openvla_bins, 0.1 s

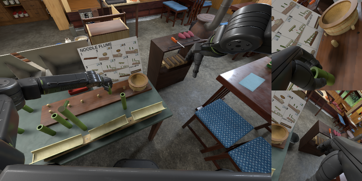R 219 -97 424, 0 61 80, 3 -79 61, 81, tips 13 -10 103, 18 89 104, 3 90 105, -11 90 102, -24 88 86. L -182 -16 730, -2 61 79, -37 73 -57, 19, tips 13 -21 104, 18 -51 105, 3 -54 106, -11 -46 102, -24 -48 92. Base. Camera 630, 0 -60 -80

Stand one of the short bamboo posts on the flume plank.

128 128 128 128 128 128 255 128 128 128 128 128 128 128 128 128 128 128 128 128 128 128 128 128 128 128 128 128 12 128 128 128 128 129 127 129 129 126 128 128 128 128 128 128 128 128 128
